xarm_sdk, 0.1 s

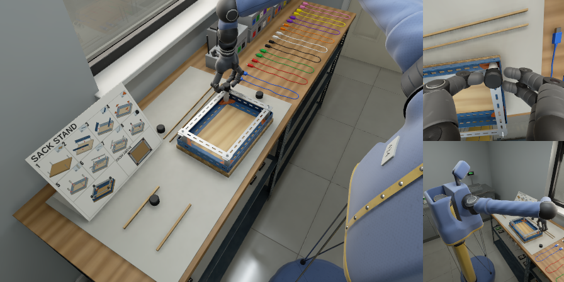R 685 -545 110, 0 0 -100, -45 -89 0, 34, tips 0 -29 159, 15 28 160, -15 28 161. Base. Camera 369 443 987, 24 -59 -77, -94 -35 -2
arm.set_servo_cartesian([685.2, -545.3, 110.0, -180.0, -0.1, -27.0])
arm.set_gripper_position(192)
arm.move_thumb(0.0, -29.1, 158.7)
arm.move_index(15.2, 27.8, 159.8)
arm.move_middle(-15.2, 27.7, 160.7)
base.move(0.0, 0.0, 0.0)

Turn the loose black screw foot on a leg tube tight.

arm.set_servo_cartesian([684.9, -545.3, 109.4, -179.9, -0.1, -3.6])
arm.set_gripper_position(191)
arm.move_thumb(0.0, -28.9, 158.7)
arm.move_index(15.2, 27.9, 159.7)
arm.move_middle(-15.2, 27.9, 160.6)
